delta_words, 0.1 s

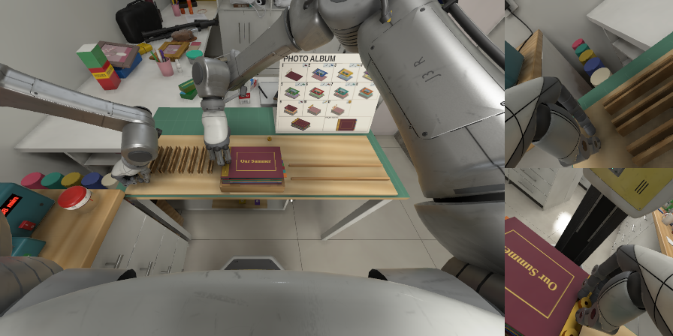R -86 425 339, 0 100 0, 7 0 -100, 11, tips 16 36 135, 26 64 136, 7 63 136, -11 44 71. L -385 514 305, 0 100 1, 100 0 0, 0, tips 17 -41 133, 18 -61 134, 7 -47 79, -11 -44 69. Base. Head 0 55. Camera 537, 0 82 57, 100 0 0

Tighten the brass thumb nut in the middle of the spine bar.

R right 1 away 1 cw 24 close 11t501511497i499493498m500496498r500500498 L left 1 down 5 tipaway 0 open 3t500504501i499496501m500500500r500500500 B500500500 E500500
